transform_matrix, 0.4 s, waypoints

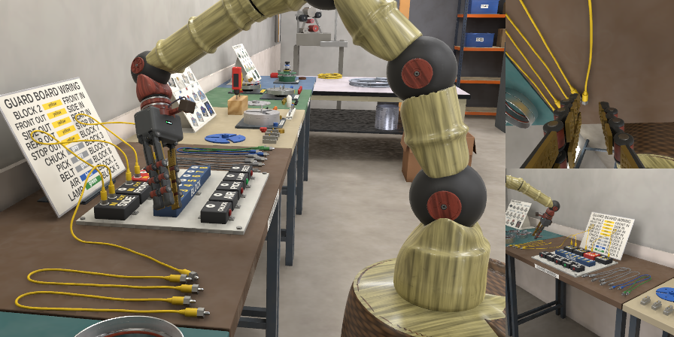R 501 -213 980, -6 54 -84, -69 -63 -36, 24. Base. Camera 573 812 1322, -22 -94 -27, -97 22 1
matrix: 0.721 -0.690 -0.065 0.501 -0.553 -0.630 0.545 -0.213 -0.416 -0.357 -0.836 0.980; gripper: 0.024
base: 0.000 0.000 0.000

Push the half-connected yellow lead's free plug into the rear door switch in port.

matrix: 0.626 -0.752 -0.206 0.505 -0.513 -0.596 0.618 -0.175 -0.587 -0.282 -0.759 0.931
